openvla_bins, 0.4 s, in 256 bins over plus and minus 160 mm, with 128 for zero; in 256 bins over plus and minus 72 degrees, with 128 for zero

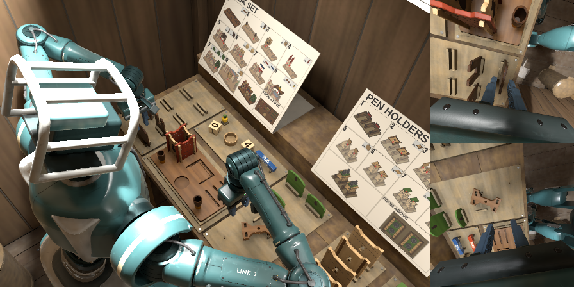R 63 172 1161, 0 60 80, -78 50 -37, 36. L -248 -66 1425, 1 60 80, -81 47 -35, 24. Base. Camera 1191, -1 -60 -80

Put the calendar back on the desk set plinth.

128 128 128 128 128 128 83 128 139 142 128 127 129 56 128 128 128
